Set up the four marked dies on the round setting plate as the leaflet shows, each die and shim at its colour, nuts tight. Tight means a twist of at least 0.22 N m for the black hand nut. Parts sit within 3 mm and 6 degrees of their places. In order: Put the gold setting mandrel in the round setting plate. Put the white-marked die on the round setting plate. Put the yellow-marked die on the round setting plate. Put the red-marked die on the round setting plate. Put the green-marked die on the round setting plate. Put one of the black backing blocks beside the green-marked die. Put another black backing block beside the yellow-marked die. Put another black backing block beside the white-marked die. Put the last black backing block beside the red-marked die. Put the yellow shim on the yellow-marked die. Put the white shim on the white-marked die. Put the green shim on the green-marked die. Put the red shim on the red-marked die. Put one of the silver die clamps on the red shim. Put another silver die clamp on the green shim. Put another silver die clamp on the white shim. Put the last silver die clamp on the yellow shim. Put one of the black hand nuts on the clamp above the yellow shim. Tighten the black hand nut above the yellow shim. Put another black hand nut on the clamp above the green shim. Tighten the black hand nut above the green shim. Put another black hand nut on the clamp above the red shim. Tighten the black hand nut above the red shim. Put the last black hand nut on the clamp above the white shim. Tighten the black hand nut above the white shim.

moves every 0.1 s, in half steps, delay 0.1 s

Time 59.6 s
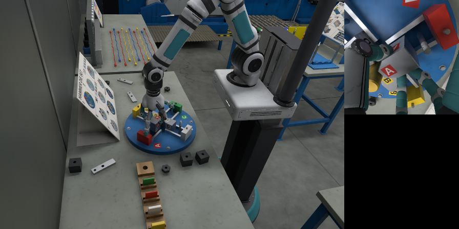C538 R492682472503600502413502550037t500465647i611464630m511518645r487518646l388464629e550540492

R505500507
R505502507
R503502504
R503504504
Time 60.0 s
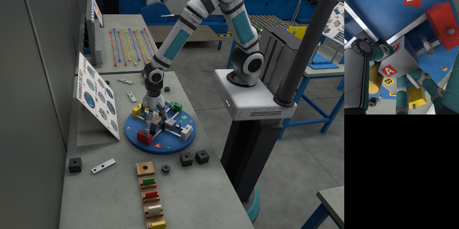C538 R493684472503600502413502550037t500465647i611464630m511518645r487518646l388464629e550541492

R501504503
R504504502
R502504501
R502504501
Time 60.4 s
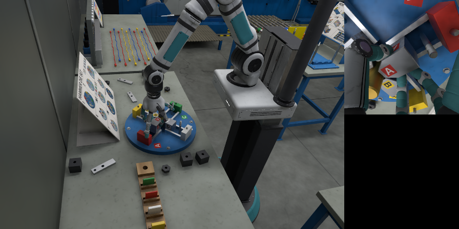C538 R493686472503600502413502550037t500465647i611464630m511518645r487518646l388464629e548542492

R503504504
R504500505
R503498506
hold
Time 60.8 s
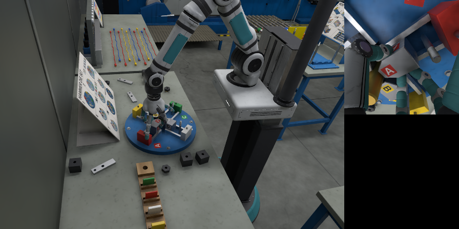C538 R493688473503600502413502550037t500465647i611464630m511518645r487518646l388464629e547543492

R503494504
R502494501
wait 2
Rt500508496m504502499r496503500
Rt500484499m504506499r496506499
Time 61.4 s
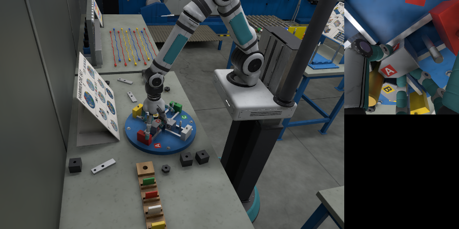C538 R493689473503600502413502550037t500464647i611464630m511518645r487518646l388464629e547543491

R501494503
Rt500482500m504506499r496506499
R503504504t500497501m503503501r498502501
Rt500505501m501500502r500500502
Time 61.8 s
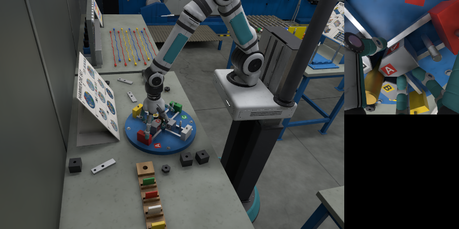C538 R493688473503600502413502550059t500447646i611464630m516525644r483524644l388464629e547543492

Rt500508501r502496502
R504500502499500502500t500505500r502494501
Rr500494501
Rt500501500r497496501
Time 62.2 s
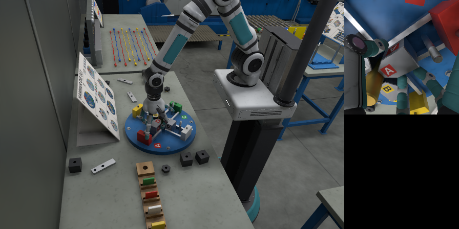C538 R493689473503600502413501550051t500455647i611464630m517524646r486521646l388464629e547543491

Rr495500501
R503500504r493503500
R503496504t500507500i499501502m506507501r492512500l501500502
R503478504t500504500m508509501r489517500
R502454505t500498500i500500501m509511500r487520499l499500500
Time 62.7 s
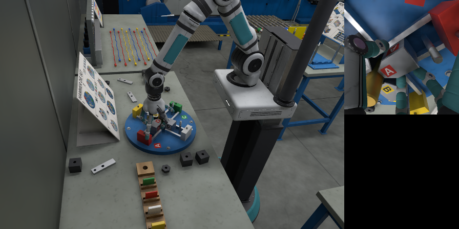C538 R493688473502600502413501550054t500459647i611464630m519527647r482525646l387463629e548542492

R501428514500494500500i502499499r490514499
R498410529498484499500r496505500
R494422561498464499500r501498501
R491448593498446499500
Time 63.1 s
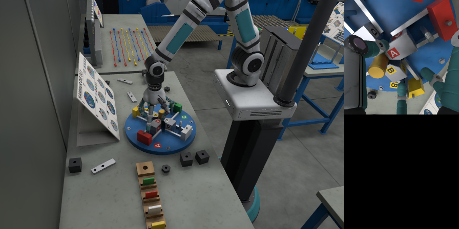C538 R492672477502600501409501542076t500455647i612463630m526536646r471540646l387463629e559535498

R489482612498436499500i501500499
R486504618498430499500r501498500
R488516619500430500500
R488518619500430500500i502499498
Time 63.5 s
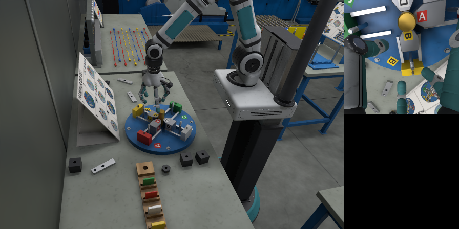C538 R489669501502600500400502494074t500455647i611464631m526536646r473537647l387463629e559534507

R488518619500430500500
R488518619499430502500
R488518619499430502500i501500499
R487518620502430501500
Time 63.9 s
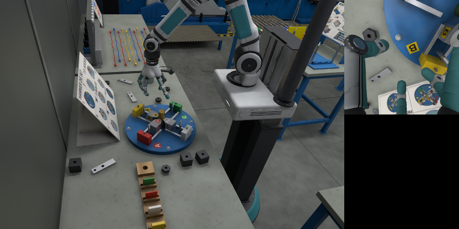C538 R486673526502600500417501444074t500455647i613463629m526536646r474537647l387463629e554537516

R488518619502428501500
R488518619499428502500
R488518619499430502500
R488518619502430501500
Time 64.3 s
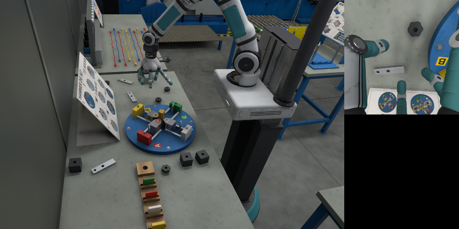C538 R483677552501600499457500410074t500455647i611464631m526536646r474536647l387463629e548543528

R486518618502430501500
R488518614501432503500
R489518608501436503500
R491516597502442501500
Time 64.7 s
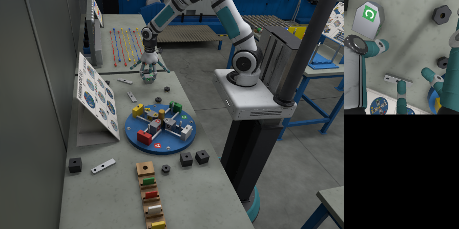C538 R479681577500600499508499400074t500455647i611464631m526536646r474536647l387463629e543551540

R493510571502456501500
R498506546502470501500
R499502522502486501500
R501500507502496501500
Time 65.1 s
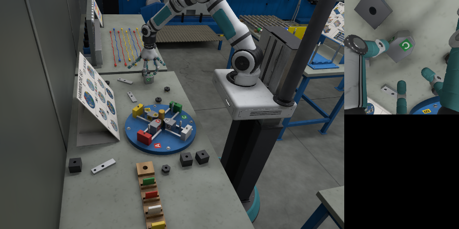C538 R478683591501600499537499407074t500455647i611464631m526536646r474536647l387463629e541556546

hold
hold
hold
hold
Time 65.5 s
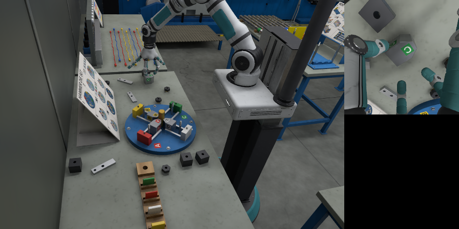C538 R477683592500600500537500407074t500455647i611464631m526536646r474536647l387463629e541556546

R503496495
hold
R502498496
hold
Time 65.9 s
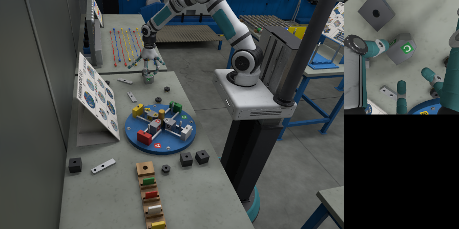C538 R478683591500600500537500407074t500455647i611464631m526536646r474536647l387463629e541555546

hold
hold
R504514497t500503500m498498500r502497500
R504532497t500504499i501500499r502497499l501500500
R503540499t500512497i499500501m494492498r506492498l503501502
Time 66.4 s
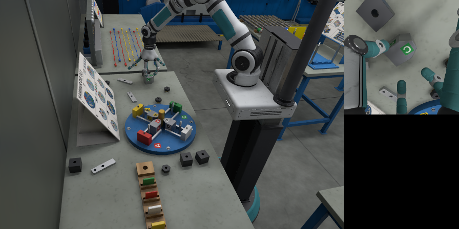C538 R478687591500600500537500407070t500457647i611464631m525535646r475535646l388464630e540557547

R501538498t500501500i502499498m499499500r501499500l500500499
R503532499l498499498
R503524499l498499498
R503510499i501500499l498499498
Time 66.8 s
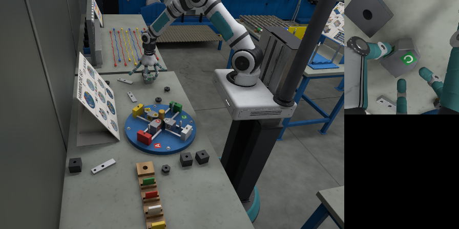C538 R478694591500600500537500407066t500459646i612463630m524533646r476533646l392465633e538561549

Rl496499496
Rl496499496
Ri502499498l497499498
Rt500502500i502499498m500499500r501499500l495498496
Rt500505500m498496500r503496500
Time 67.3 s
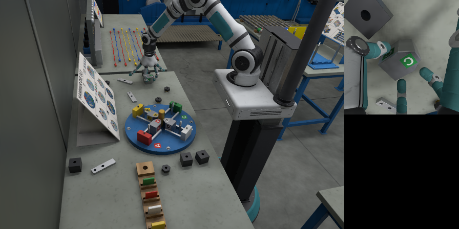C538 R478695591500600500537500407066t500459647i612464630m524533646r476533646l391465633e537561549

Rl497499497
Rt500505500m497497500r502496500
R503500499t500505500m497497500r503496500
Rt500501500m497497500
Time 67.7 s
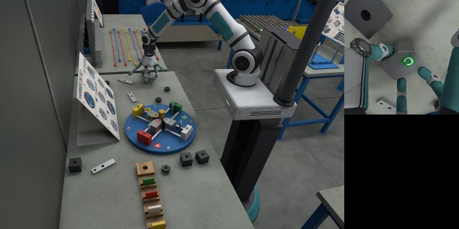C538 R478695591500600500537500407057t500464647i613463629m522530646r479529646l389464631e537561549

Rt500499500m498497500r503496500
Rm498497500r503496500
Rm498497500r503496500
Rm498497500r503496500
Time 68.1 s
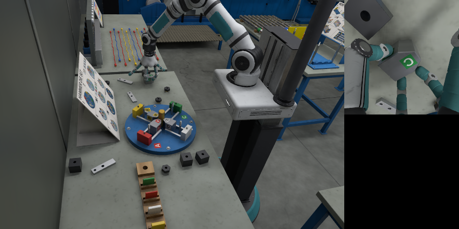C538 R478695591500600500537500407050t500463647i613463629m519526646r482525646l389464631e537561549

Rm498497500r503496500
Rm498497500r503496500
Rm498497500r500499500
Rm498497501r499500500
Rm498497501
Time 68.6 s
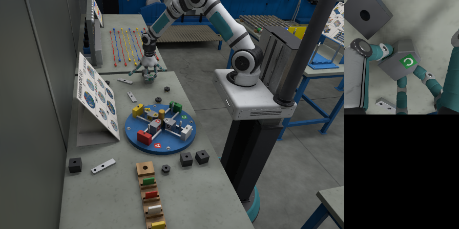C538 R478695591500600500537500407044t500463647i613463629m516522647r484522647l389464631e537561549

Rm497496500
Rt500507498i499500501m497496498r504495498l499500499
Rt500518493i497501503m492488492r510487493l501501501
Rt500527487i494502505m487481486r514480487l504501503
Rt500529485i493503507m487479485r513479486l506502505
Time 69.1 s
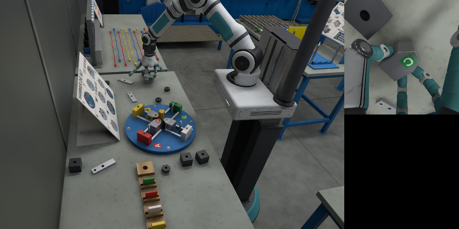C538 R478695591500600500537500407038t500466646i610464632m512520646r488520646l392465634e537561549

R501492498i494502505m489479487r510479487l506502504
R502474496i494502505m491479488r509479488l503501503
R504452488499506502500i494502505m492479488l501501501
R513438464501528503500i494502504m493479488r508479488
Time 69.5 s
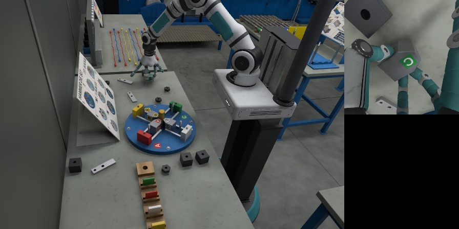C538 R478692590500600500535500406036t500466646i603467638m510520645r489520645l400467640e539559548

R522434435502550501500i497501502m493478488l501500500
R528446415501562498500r507478488
R530462407500568500500
R532472404498572499500t500529485m494478488r506478488l504501503
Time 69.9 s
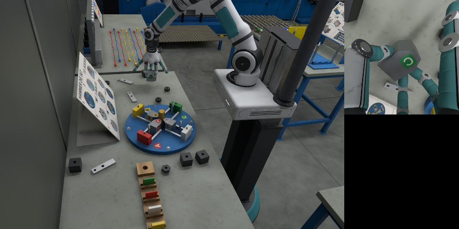C538 R483682573499600501492501400036t500466646i597469642m511519645r489520645l401468640e546547537

R531470405498574499500m495477488l506502504
R529470404500572500500r505477488l504502502
R532470404500572500500l499500499
R532470404498572499500m495477488l500500499
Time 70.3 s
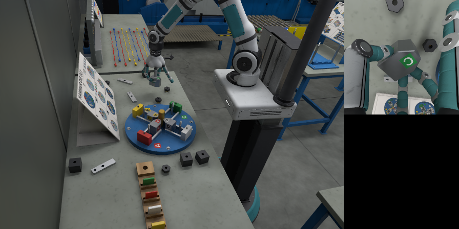C538 R490677553499600501441500419036t500466646i597469642m511519645r489519645l405469643e554539526

R531470405498572499500m496477488r504477488l503501501
R531470405498572499500
R531470405498574499500t500529485m497477488l505502502
R531470405498574499500
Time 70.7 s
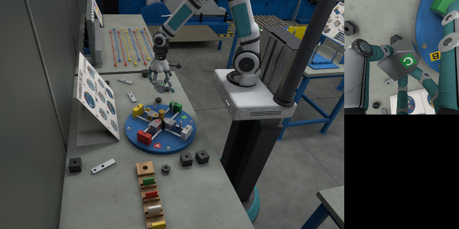C538 R497672532499600500408500462036t500465646i597469642m511519645r489519645l408470644e563533516

R531470405498572499500r503477489
R531472405498572499500
R530472407498572499500
R527472412498568499500m498477489r502477489
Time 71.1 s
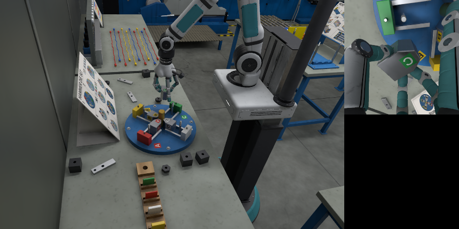C538 R504667511500600501401499516036t500465646i597469642m511519645r489519646l411471645e573529509

R524474422498560499500
R520478442498546499500
R514484462498530499500m499477489r501477489
R508490481498514499500
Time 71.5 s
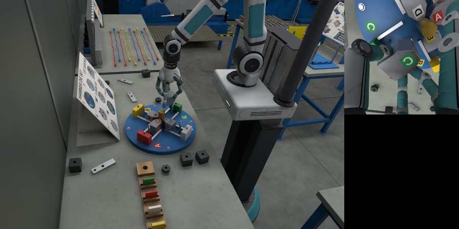C538 R508664498500600501413499549036t500465646i597469642m512519646r489519646l411471645e579528506

R502492496498504499500
Rm500477489r499477489
hold
hold
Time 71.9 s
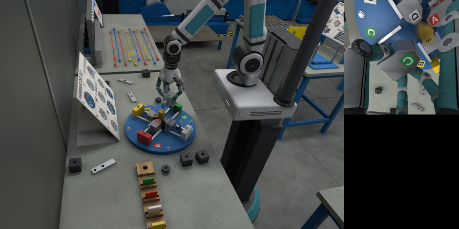C538 R508663497500600500414500551036t500465646i597469642m512518645r488519646l411471645e579528506

hold
Rt500530484m502477489r498477489
R503494504
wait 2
Rm503477489r497477490
hold
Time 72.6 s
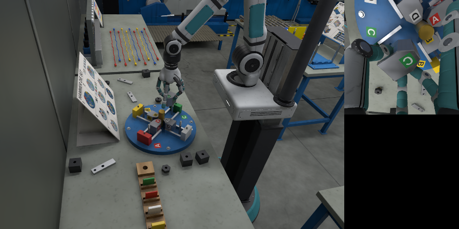C538 R508664497500600500414500551036t500465646i597469642m512518645r488518646l411471645e579528506

Ri506498496l487495492
Rm503477490l485495491
Ri506498496l485495491
Ri506498496l488496491
Ri505498496l491497493
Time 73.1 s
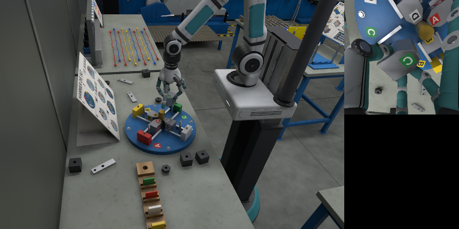C538 R508664497500600500414500551037t500465646i602467638m512518645r488518646l395466636e579528506

Ri505498495
Ri505498495
Ri505499495
hold
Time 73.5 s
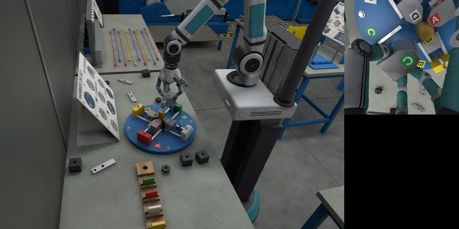C538 R508664497500600500414500551037t500465646i608465633m512518645r488518646l388464630e579528506

hold
R496512500496502500500
R490534497493504501500
R492558498
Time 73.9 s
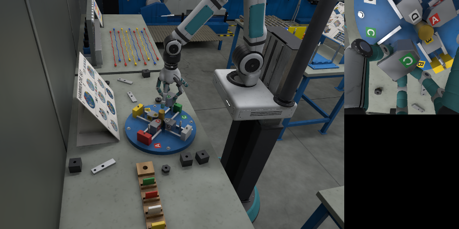C538 R508666497500600498414501552037t500465646i611464631m512518645r488518646l388464630e574529506

R498570499
R503562499
R502540501
R504516502
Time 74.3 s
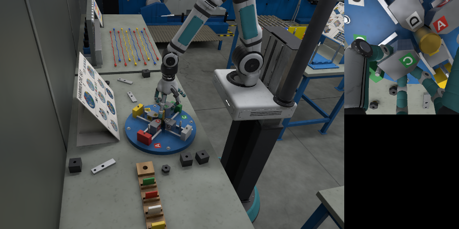C538 R507681496500600497415501552037t500465646i611464630m512518646r488518646l388464630e561533504

hold
hold
hold
hold
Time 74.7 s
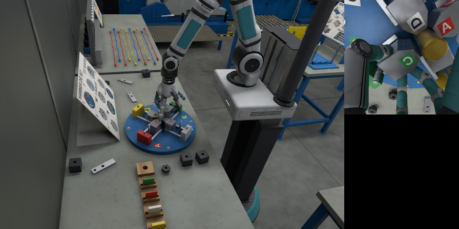C538 R507683496500600497415501552037t500465646i611464630m512518646r488518646l388464630e561534504

R498496499
R497500496
R497502496
R500504500
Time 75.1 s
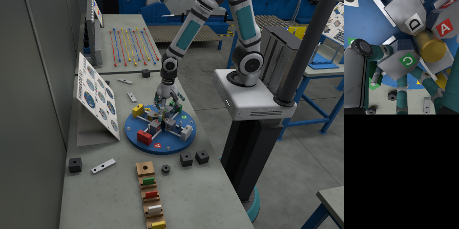C538 R506684495500600497415501552037t500465646i611464630m512518646r488518646l388464630e559534504

R502504501
R502504501
R502504501
R502504501
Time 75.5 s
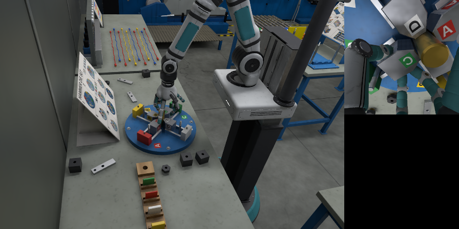C538 R506686495500600497415501552037t500465646i611464630m512518645r488518646l388464630e557535504

R501504503
R501504503
R500502500
R499498497
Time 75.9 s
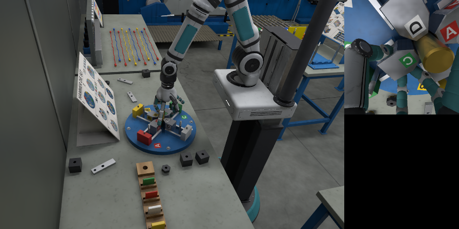C538 R506689495500600497415501552037t500465646i611464630m512518645r488518646l388464630e554537503

R501496498
R502496501
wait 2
Rt500492499i501499499m504506499r496506499l500500499
Rt500484499
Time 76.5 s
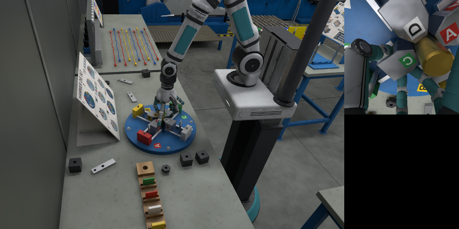C538 R506689495500600497415501552038t500463646i611464630m512518645r487518645l388464630e554537503

Rt500484499
R502502501m505507500r497505500
Rt500502501m502502501r499501501
Rt500506501m503501503
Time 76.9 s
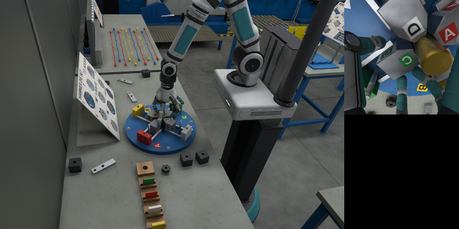C538 R506689495499600497415501552056t500449646i611464630m515523643r483524645l389464630e554537503

Rt500507501m502497502r501499501
Rm502496502
Rm503496502
Rm504497502r500499500
Rm506499502
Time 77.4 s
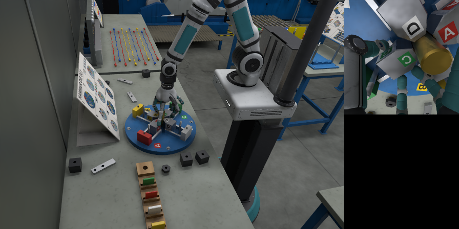C538 R505689495499600497415501553049t500456647i611463630m515521647r484523646l389464630e554537503

Rm507501501
Rt500506500i501500499m508510500r494507501l501500502
Rt500503500m511515499r492510501
Rt500498500m515520499r491512501l500500501
Rt500492500m518522499r492511500l499500499
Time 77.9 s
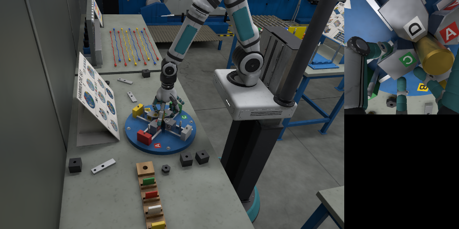C538 R506689495499600497415501553061t500458647i612463629m518530644r477532647l389464631e554537503

R497498501t500493500i500500501m520520500r494508500
R497480501m519518501l499500499
R497458501t500498500i500500501m518515501l496499496
R494436515500500500500m515511501l496499496
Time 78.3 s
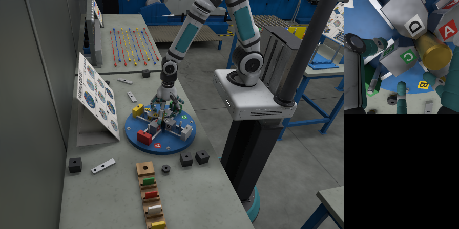C538 R506684495499600497415501553087t500451647i613463629m531548645r471539647l390464632e559535504

R489424537500502500500m508501501
R482446570500506500500i501500499m495491502l498499498
R476480594499510502500m491488502
R473502604499512502500m491490501
